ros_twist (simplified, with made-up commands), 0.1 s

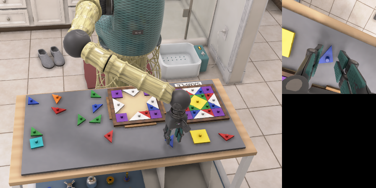R 828 54 906, 0 -1 -100, 10 -99 1, 40. Base. Camera 1801 -341 2124, -71 17 -68, 18 98 6

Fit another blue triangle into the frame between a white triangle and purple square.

twist: {linear: {x: 0.002, y: -0.004, z: -0.038}, angular: {x: 0.08, y: -0.07, z: -0.09}}
gripper: {position: 0.030}
cmd_vel: {linear: {x: 0.000, y: 0.000}, angular: {z: 0.00}}
